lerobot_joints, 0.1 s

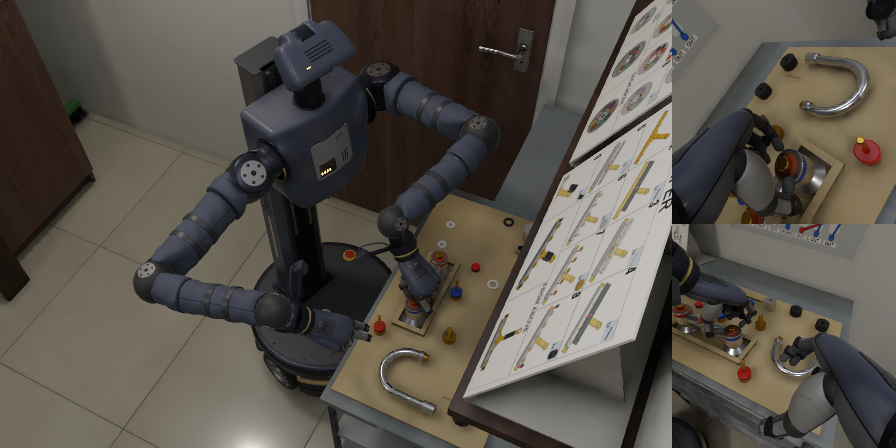R joints 54 80 -44 109 112 -63 7, 469 -295 137, -19 43 -88, 91 42 1, 77, tips 15 0 124, 24 90 125, 6 94 125, -9 41 66, -21 39 60. L joints 96 4 -98 96 58 -79 89, 513 -114 70, 0 0 -100, -99 15 0, 23, tips 15 -18 107, 17 -66 109, 6 -45 63, -10 -43 56, -22 -42 51. Torso joints 619. Base. Camera 1143 -833 1556, -49 40 -77, 69 73 -7
{"right_j1.pos": 53.6, "right_j2.pos": 80.3, "right_j3.pos": -43.6, "right_j4.pos": 108.6, "right_j5.pos": 111.9, "right_j6.pos": -62.8, "right_j7.pos": 6.8, "right_grip.pos": 81, "right_thumb_x.pos": 15.0, "right_thumb_y.pos": -0.2, "right_thumb_z.pos": 124.3, "right_index_x.pos": 23.8, "right_index_y.pos": 89.9, "right_index_z.pos": 125.2, "right_middle_x.pos": 6.0, "right_middle_y.pos": 94.4, "right_middle_z.pos": 125.3, "right_ring_x.pos": -9.5, "right_ring_y.pos": 40.6, "right_ring_z.pos": 66.3, "right_little_x.pos": -21.1, "right_little_y.pos": 38.8, "right_little_z.pos": 59.8, "left_j1.pos": 96.5, "left_j2.pos": 3.6, "left_j3.pos": -97.5, "left_j4.pos": 95.9, "left_j5.pos": 58.2, "left_j6.pos": -79.3, "left_j7.pos": 88.8, "left_grip.pos": 24, "left_thumb_x.pos": 15.2, "left_thumb_y.pos": -17.7, "left_thumb_z.pos": 107.3, "left_index_x.pos": 17.2, "left_index_y.pos": -65.9, "left_index_z.pos": 108.6, "left_middle_x.pos": 6.4, "left_middle_y.pos": -45.1, "left_middle_z.pos": 63.4, "left_ring_x.pos": -10.0, "left_ring_y.pos": -43.3, "left_ring_z.pos": 55.6, "left_little_x.pos": -22.1, "left_little_y.pos": -42.1, "left_little_z.pos": 50.7, "t1.pos": 618.7, "forward.pos": 0.0, "left.pos": 0.0, "turn_left.pos": 0.0}

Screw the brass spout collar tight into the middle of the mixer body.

{"right_j1.pos": 56.3, "right_j2.pos": 74.2, "right_j3.pos": -44.8, "right_j4.pos": 109.6, "right_j5.pos": 102.8, "right_j6.pos": -64.4, "right_j7.pos": 12.3, "right_grip.pos": 58, "right_thumb_x.pos": 15.0, "right_thumb_y.pos": 12.9, "right_thumb_z.pos": 124.3, "right_index_x.pos": 23.8, "right_index_y.pos": 77.9, "right_index_z.pos": 125.3, "right_middle_x.pos": 6.0, "right_middle_y.pos": 82.2, "right_middle_z.pos": 125.3, "right_ring_x.pos": -9.5, "right_ring_y.pos": 40.7, "right_ring_z.pos": 66.3, "right_little_x.pos": -21.4, "right_little_y.pos": 38.6, "right_little_z.pos": 60.3, "left_j1.pos": 97.3, "left_j2.pos": 4.5, "left_j3.pos": -96.6, "left_j4.pos": 96.9, "left_j5.pos": 59.0, "left_j6.pos": -79.9, "left_j7.pos": 88.4, "left_grip.pos": 28, "left_thumb_x.pos": 16.2, "left_thumb_y.pos": -17.7, "left_thumb_z.pos": 106.3, "left_index_x.pos": 16.2, "left_index_y.pos": -74.8, "left_index_z.pos": 107.6, "left_middle_x.pos": 6.4, "left_middle_y.pos": -42.9, "left_middle_z.pos": 71.1, "left_ring_x.pos": -9.9, "left_ring_y.pos": -41.2, "left_ring_z.pos": 60.8, "left_little_x.pos": -21.6, "left_little_y.pos": -40.0, "left_little_z.pos": 55.2, "t1.pos": 618.7, "forward.pos": 0.0, "left.pos": 0.0, "turn_left.pos": 0.0}
